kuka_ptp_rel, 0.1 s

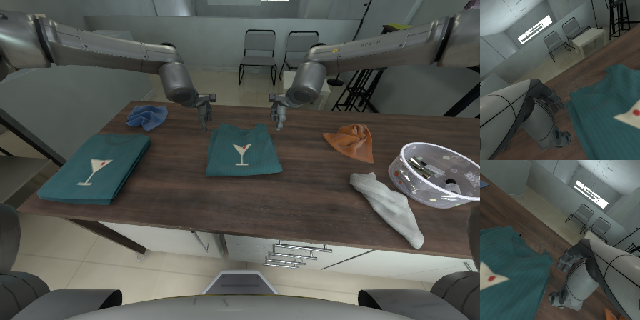R joints 104 58 -105 97 -106 47 -110, 678 -146 985, 1 6 -100, 100 4 2, 49, tips 13 18 134, 25 83 136, 6 84 135, -11 84 132. L joints 104 57 -103 97 -107 50 -107, 675 134 986, 1 -6 -100, -100 2 -1, 49, tips 13 -18 134, 24 -83 136, 6 -84 135, -11 -84 131. Torso joints 681. Base. Head 0 49. Camera 135 0 1377, 66 0 -75, 0 -100 0

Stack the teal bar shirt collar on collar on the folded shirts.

R: PTP_REL {A1 0.61, A2 0.83, A3 -0.08, A4 3.49, A5 -1.96, A6 1.48, A7 2.99}
R: GRIP(49.3)
L: PTP_REL {A1 0.83, A2 0.83, A3 -0.28, A4 3.52, A5 -1.65, A6 1.63, A7 3.45}
